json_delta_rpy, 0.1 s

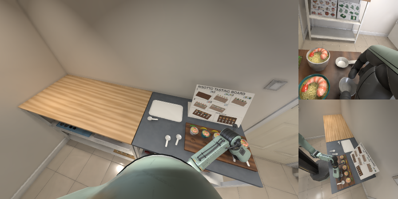R 462 -478 48, 34 -11 -94, -48 -87 -7, 19, tips 23 29 129, 24 81 131, 8 54 77, -13 52 68. Base. Camera 107 21 787, 66 18 -73, 26 -96 0

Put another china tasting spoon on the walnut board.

{"arm": {"position": {"x": -0.3, "y": 0.0, "z": -0.6}, "grip": 0.03}}
